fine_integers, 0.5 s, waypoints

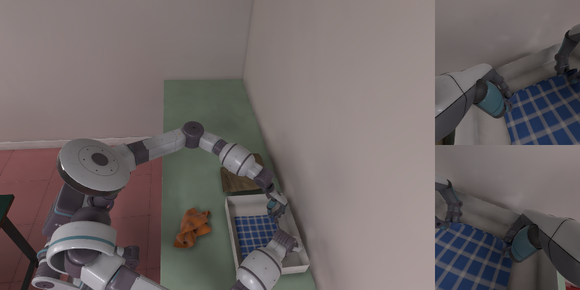R 929 -97 48, -19 27 -94, 98 1 -19, 9, tips 22 43 153, 30 73 154, 6 73 155. L 928 91 46, -19 -25 -95, -98 0 20, 8, tips 22 -45 152, 31 -75 152, 6 -72 154. Base. Camera 442 -721 1371, 13 72 -69, 99 -12 6
92873,-9691,4798,-20027,-19663,-848,928,2152,4320,15328,3013,7277,15439,592,7298,15451,92803,9120,4556,20199,-19723,557,821,2232,-4505,15213,3052,-7527,15215,576,-7204,15433,0,0,0

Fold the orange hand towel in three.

93327,-9694,8547,-20424,-20412,-2169,2128,2131,3711,15328,3017,7913,15437,590,7822,15449,93278,9181,8378,20618,-20401,1845,2562,2137,-3501,15303,2956,-8071,15424,574,-8125,15428,-9,9,0
